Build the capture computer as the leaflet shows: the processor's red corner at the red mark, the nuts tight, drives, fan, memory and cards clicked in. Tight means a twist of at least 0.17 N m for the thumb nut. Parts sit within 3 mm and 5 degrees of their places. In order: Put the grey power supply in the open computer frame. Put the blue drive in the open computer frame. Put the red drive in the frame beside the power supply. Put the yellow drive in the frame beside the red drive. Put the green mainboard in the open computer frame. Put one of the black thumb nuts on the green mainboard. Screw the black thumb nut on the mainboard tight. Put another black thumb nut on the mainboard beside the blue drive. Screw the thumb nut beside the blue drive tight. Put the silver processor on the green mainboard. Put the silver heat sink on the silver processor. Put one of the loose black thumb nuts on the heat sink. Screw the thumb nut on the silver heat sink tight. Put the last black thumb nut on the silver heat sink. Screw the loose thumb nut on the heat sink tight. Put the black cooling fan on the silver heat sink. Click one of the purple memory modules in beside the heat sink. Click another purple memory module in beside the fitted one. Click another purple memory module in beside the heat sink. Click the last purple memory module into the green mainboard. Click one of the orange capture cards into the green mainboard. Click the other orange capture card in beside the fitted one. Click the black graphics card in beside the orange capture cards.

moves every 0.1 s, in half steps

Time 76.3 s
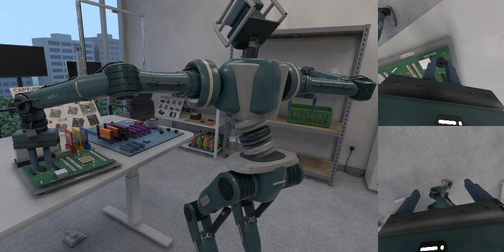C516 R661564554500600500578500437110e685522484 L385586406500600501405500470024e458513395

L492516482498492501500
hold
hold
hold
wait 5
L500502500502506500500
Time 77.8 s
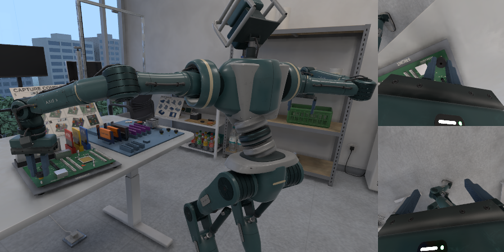C516 R661564554500600500578500437110e685522484 L385590405500600501402500482024e456514396

L500510500
L500508500500502500500
L500506500
L500506498
L500508500
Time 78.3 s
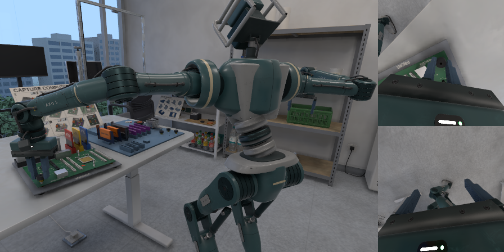C516 R661564554500600500578500437110e685522484 L384592405500600501401500485024e456515397

L502508500
L502506500
L502506500
hold
L502500500
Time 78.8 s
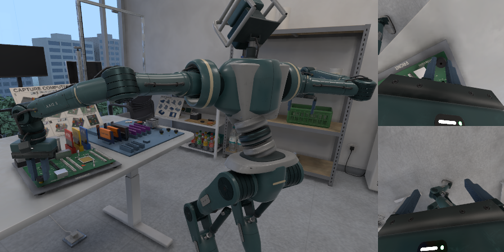C516 R661564554500600500578500437110e685522484 L384593405500600501401500485024e455515397

hold
hold
hold
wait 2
L502500500500550500500
L502502499498598500500
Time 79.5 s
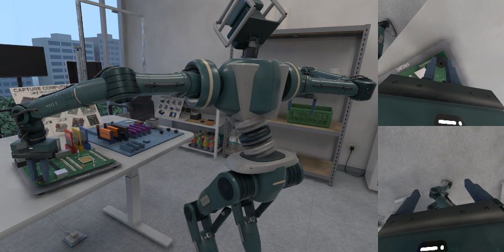C516 R661564554500600500578500437110e685522484 L384593405500600501400500500024e455515397

L502502499498614500500
L502502499500616500500
L502502499500618500500
L502502499500616502500
L502502499500616500500
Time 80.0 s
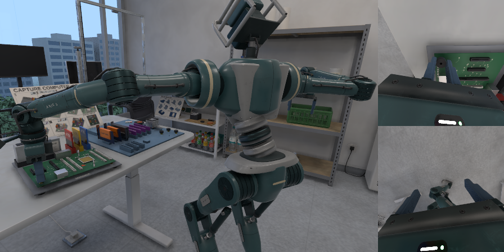C516 R661564554500600500578500437110e685522484 L384593405500600500443500582024e456516397

L502502499500618500500
L503502497500616500500e505510495
L503502497500616500500
L503502497498618500500
L503502497498618500500
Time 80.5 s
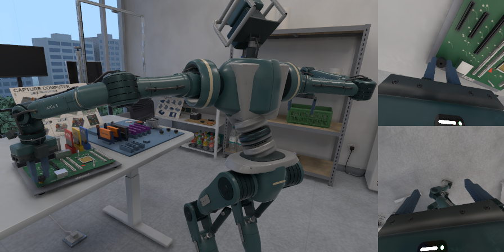C516 R661564554500600500578500437110e685522484 L384593405500600500557500582024e456518396

L501502496500618500500
L501502496500614500500
L500502498498614501500
L500502498498616501500e505512497
L500502498500618500500
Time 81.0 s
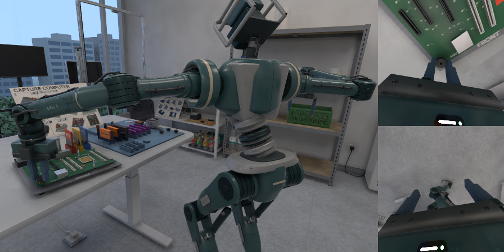C516 R661564554500600500578500437110e685522484 L384593405500600500599500487024e456520396

L500502498500616500500
L500502498500616502500
L500502498500616500500
L500502498500614500500
L500500498500606500500
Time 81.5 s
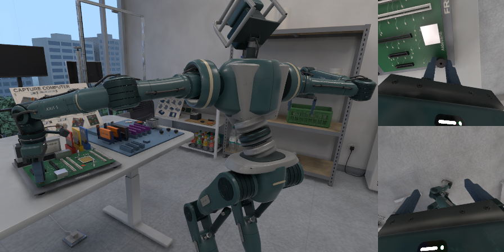C516 R661564554500600500578500437110e685522484 L384593405501600500533500406024e456521396

L500500498500566500500
L500500498500524500500
hold
hold
L500500498500454500510
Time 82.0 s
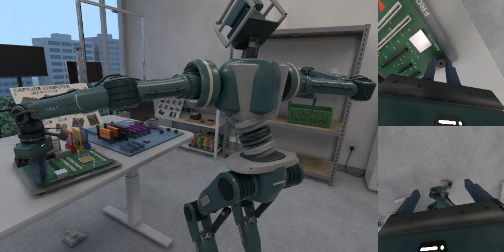C516 R661564554500600500578500437110e685522484 L384593405501600500504500400024e456521396

L502500499500406500505
L502500499500390500500e505502497
L500498502500388500500
L500500502500390500500
L500500502500390500500
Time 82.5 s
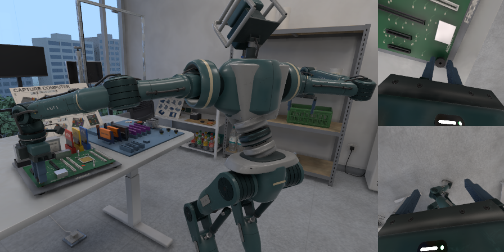C516 R661564554500600500578500437110e685522484 L385593405500600500585500448029e457520396

L500500500500390500500
L500500500500390500500
L500500500500390500500
L500500502500390500500
L500500500500390498500e498500500
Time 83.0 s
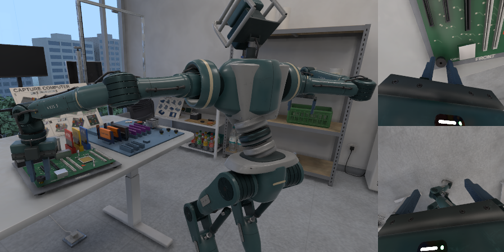C516 R661564554500600500578500437110e685522484 L385593405500600499588500547029e456518396

L500500500502390499500
L500500500500390500500
L500500500500390500500
L500500500500388500500
L500500500500388500500
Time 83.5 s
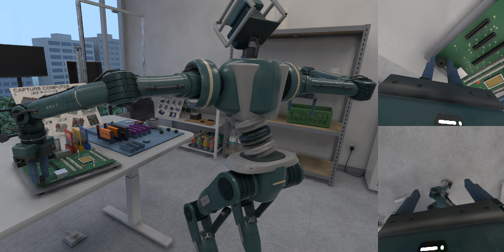C516 R661564554500600500578500437110e685522484 L385593405500600500503500600029e456517397

L500500500500392500500e498502500
L500500500500390500500
L500500500500390500500
L500500500500388500500
L500500500500390500500
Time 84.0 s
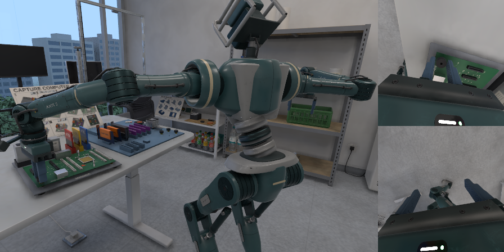C516 R661564554500600500578500437110e685522484 L385593405500600499415500553029e456516397

L500500500502390500500
L500500500502390500500
L500500500500390498500
L500500502500392498500e497496503
L500500500500390500500
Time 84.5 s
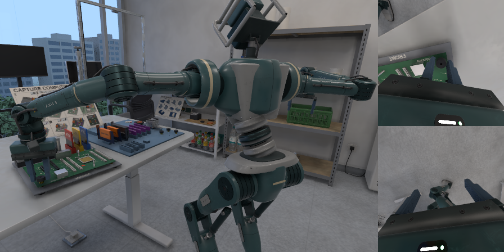C516 R661564554500600500578500437110e685522484 L384593405501600500412501453029e455514398

L500500498500390500500
L500500500500396500500
L500500502500438500500
L500500500500476500500
L500500500
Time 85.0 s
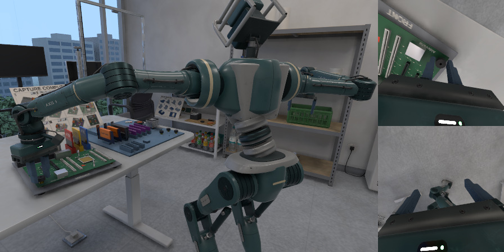C516 R661564554500600500578500437110e685522484 L385593405500600500464500407029e455512398

hold
L500500500500510500471
L500500500500548500500
L500500500500588500500e503512497
L500500500500606500500
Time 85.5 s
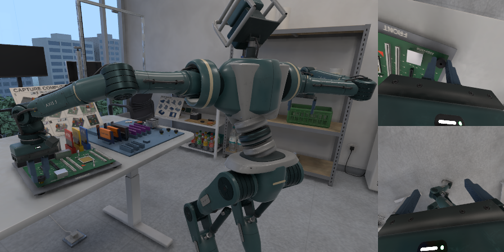C516 R661564554500600500578500437110e685522484 L384593405500600500434501425023e455514398

L500500500500610500500
L500500500500610502500
L502500500500610502500
L502500500500612500500
L502500500500610500500
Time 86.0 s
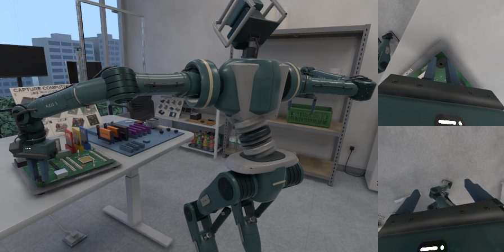C516 R661564554500600500578500437110e685522484 L384593405500600500402500519023e455515397

L502500500500612500500
L502500500500612500500e503510497
L502500500500610500500
L502500499500610500500
L504500499500610500500
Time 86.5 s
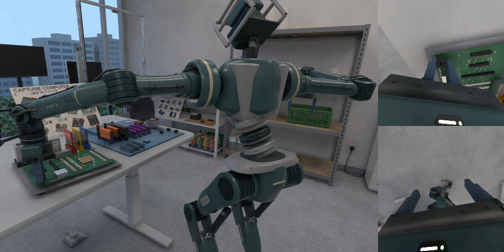C516 R661564554500600500578500437110e685522484 L384593405500600500468500595023e456517397

L504500499500610500500
L504500499500612500500
L504500499498610500500
L502500499498610500500e503508497
L503500497498608500500
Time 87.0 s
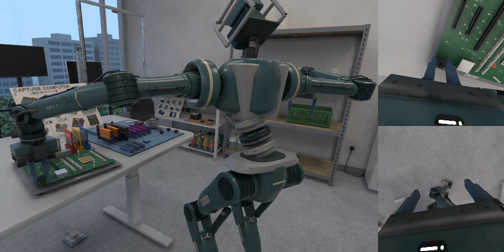C516 R661564554500600500578500437110e685522484 L384593405500600500566500575023e456519396

L503500497498610500500
L503500497498610500500
L503500497498612500500
L503500497500610500500
L501500496500610500500
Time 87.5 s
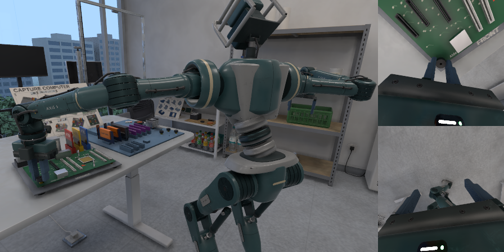C516 R661564554500600500578500437110e685522484 L384593405500600500600500491023e456519396

L501500496500610502500e500510498
L501500496500610502500
L501500496500610502500
L501500496500610502500
L500500498500602502500
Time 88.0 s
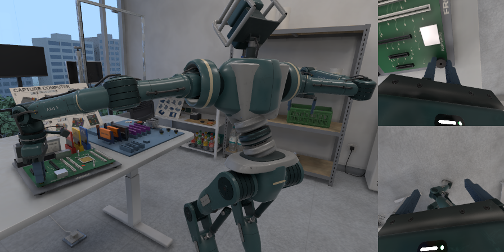C516 R661564554500600500578500437110e685522484 L385593405500600500533500406023e457521396

L500500498500564500500
L500500498500524500500
hold
hold
L500500498500452500510
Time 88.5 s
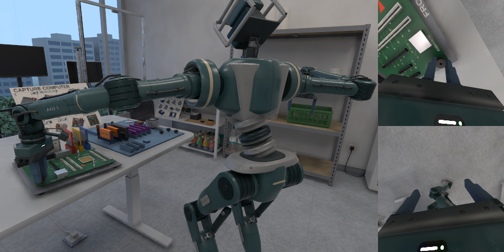C516 R661564554500600500578500437110e685522484 L385593405500600500504500400023e457521396

L500500498500406500505
L500500500500390500500e502502499
L500500502500390498500
L500498500500388498500
L498498500500390500500
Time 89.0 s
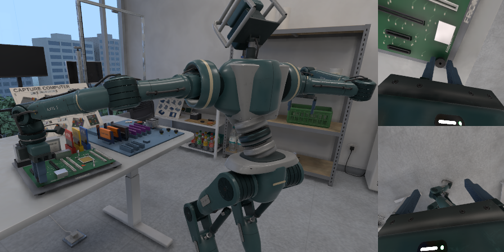C516 R661564554500600500578500437110e685523484 L385593405501600500585500447028e457520396

L500500502500390500500
L500500502500390500500
L500500500500390498500
L500500500500388498500e500500500
L500502500500390500500
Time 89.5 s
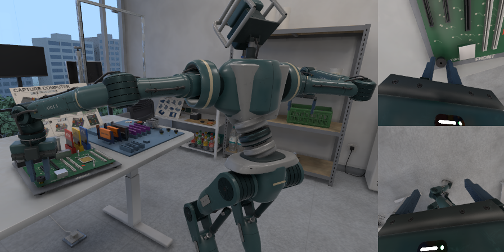C516 R661564554500600500578500437110e685523484 L384593405500600500588500547028e456519396

L500500500500390500500
L500500498500392498500
L500500500500390500500
L500500500500388500500
L502500500500388500500e500500498
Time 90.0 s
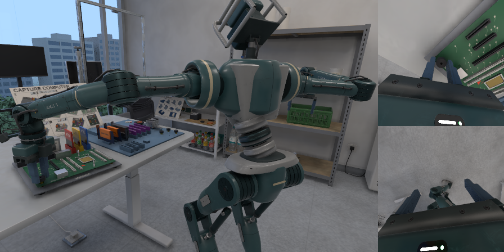C516 R661564554500600500578500437110e685523484 L384593405500600500514500599028e456517397

L500500500500390498500
L500500500500390500500
L500500500500390500500
L500500500500390500500
L500500500500390500500
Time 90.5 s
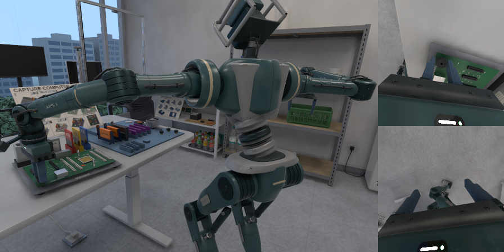C516 R661564554500600500578500437110e685522484 L385593405501600500415501552028e455516397

L500500500500390500500
L500500500500390500500e500500500
L500500502500390500500
L500500500500390500500
L500500500500392500500
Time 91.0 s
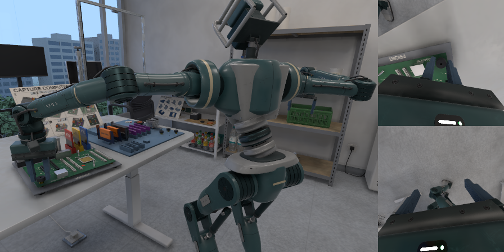C516 R661564554500600500578500437110e685522484 L385593405501600500412500453028e455515397

L500500500500390500500
L500500500500396500500
L500500502500434500500
hold
hold
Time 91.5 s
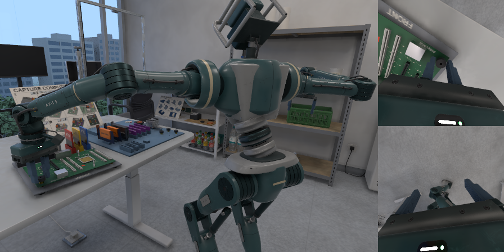C516 R661564554500600500578500437110e685522484 L384593405501600500464500407028e454513398

hold
L500500498500546500472
L500500498500594500500
L500500500500610500500
L500500500500610500500e505512495
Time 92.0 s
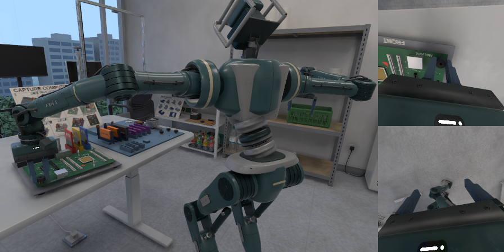C516 R661564554500600500578500437110e685522484 L384593405501600500420500440023e455514398

L500500500502610500500
L502500500502610500500
L502500500500610500500
L502500500500610500500
L502500500500612500500
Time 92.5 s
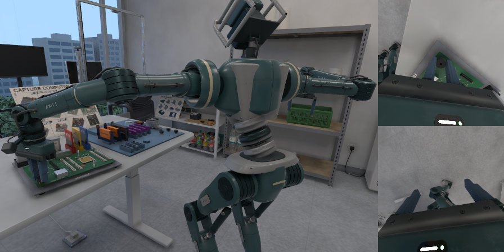C516 R661564554500600500578500437110e685522484 L384593405500600500408500539023e455516397

L502500500500612500500
L502500500500610500500
L502500499500610500500
L502500499500610500500e505510495
L504500499500610500500
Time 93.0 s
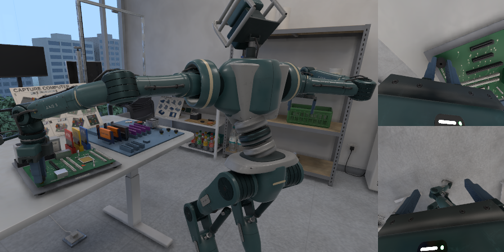C516 R661564554500600500578500437110e685522484 L384593405500600500488500599023e456518397

L502500499500610500500
L502500499500608500500
L502500499500610500500
L502500499498610500500
L502500499500612500500
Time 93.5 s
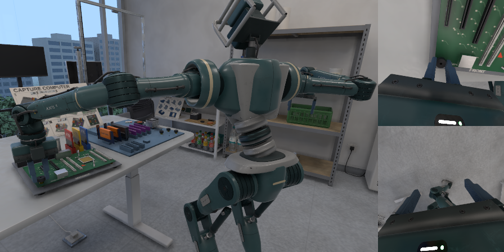C516 R661564554500600500578500437110e685522484 L384594405500600500579500561022e456519396

L502500499500612500500
L502500499500610502500e503510497
L502500499500610502500
L502500499500610500500
L502500499500610500500
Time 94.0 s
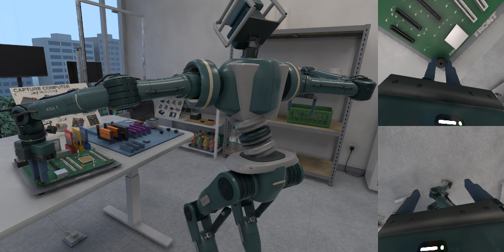C516 R661564554500600500578500437110e685522484 L384594405501600500592500460022e456520396

L502500499500610502500
L502500499500610502500
L502500499500610500500
L502500499500602500500
L502500499500564500500
